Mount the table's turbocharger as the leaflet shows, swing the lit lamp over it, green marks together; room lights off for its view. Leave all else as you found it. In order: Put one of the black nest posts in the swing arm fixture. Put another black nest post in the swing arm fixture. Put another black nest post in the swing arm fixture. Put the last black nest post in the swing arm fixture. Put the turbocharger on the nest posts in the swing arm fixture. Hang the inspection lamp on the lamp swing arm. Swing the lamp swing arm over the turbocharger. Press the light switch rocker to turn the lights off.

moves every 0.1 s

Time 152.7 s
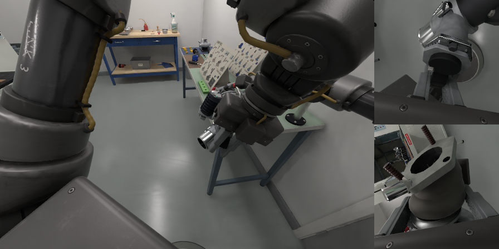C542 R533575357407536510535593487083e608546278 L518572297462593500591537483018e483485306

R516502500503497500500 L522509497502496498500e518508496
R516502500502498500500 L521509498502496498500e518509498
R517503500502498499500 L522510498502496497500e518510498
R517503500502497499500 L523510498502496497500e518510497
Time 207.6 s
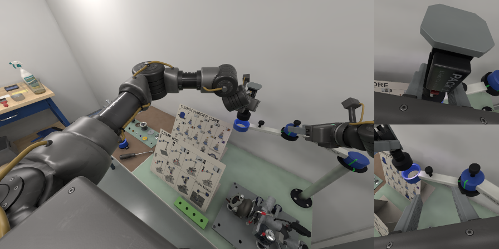C542 R602594342488559580599500515051e642533235 L573595385557550565575500434032e470553354

L504517498
L499516499
L498508500
L499502499
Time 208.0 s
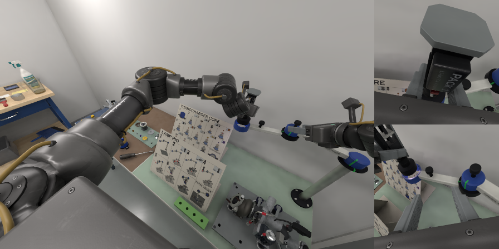C542 R602594342488559580599500515051e643533235 L574601384557550565575500434032e472557354

hold
hold
hold
hold
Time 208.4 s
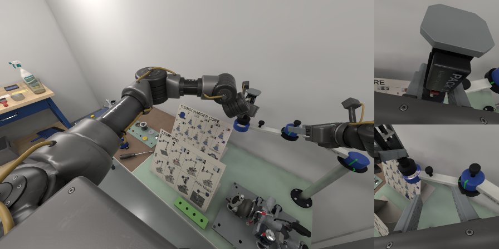C542 R602594342488559580599500515051e642533235 L574601384557550565575500434032e471557354

hold
hold
R499499499
hold
R499499499
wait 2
L499500499
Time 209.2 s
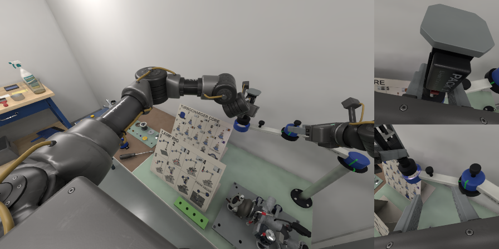C542 R602594342488559580599500515051e642533235 L574601384557550565575500434032e471557354

L500502499
L500504499
L500504499
L499504499
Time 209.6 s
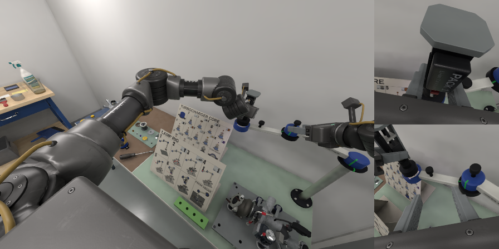C542 R602594342488559580599500515051e642533235 L574603384557550565575500434032e471558354

L499504500
L499504500
L499504499
L499504499
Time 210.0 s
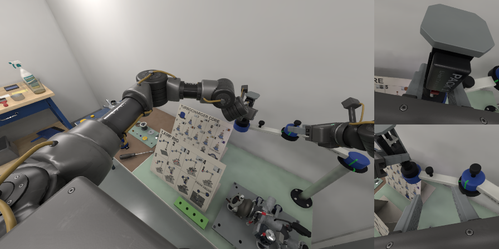C542 R602594342488559580599500515051e642533235 L574605385557550565575500434032e471560354

L500505499
L500505499
L499504499
L499504499
